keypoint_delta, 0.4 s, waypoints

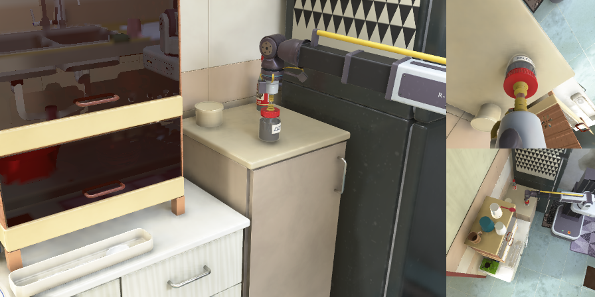R 151 518 1556, 0 100 0, 9 0 -100, 0. Camera 622, 0 39 92, 100 -1 0

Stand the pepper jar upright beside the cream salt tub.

R480470560500500500500500500
